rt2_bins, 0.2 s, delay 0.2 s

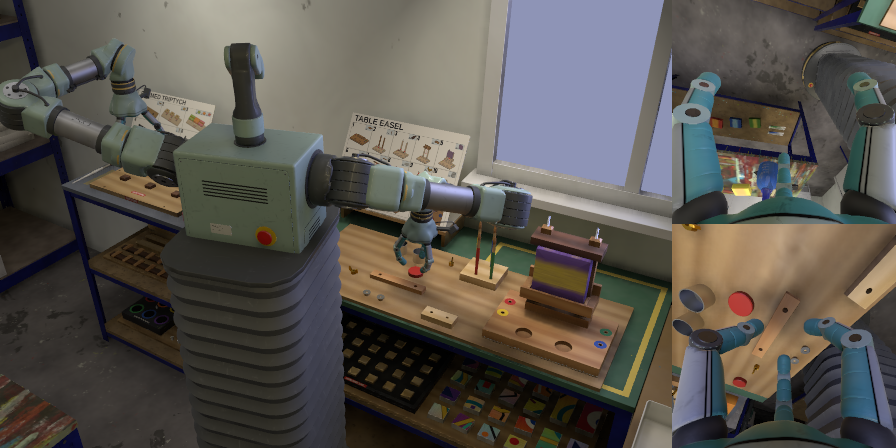R 379 -292 115, 7 7 -99, -97 25 -5, 52, tips 0 -34 146, 30 17 147, -29 17 147. L 243 460 441, 0 0 -100, 48 -88 0, 142, tips 0 82 147, 71 -41 147, -71 -41 147. Base. Camera -1136 -600 1131, 81 29 -50, 32 -95 -3

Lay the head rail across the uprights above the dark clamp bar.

0 130 138 119 125 130 129 161 128 128 128 128 128 128 128 128 128 128 128 128 128 128 128 0 128 128 128 128 128 128 128 128 128 128 128 128
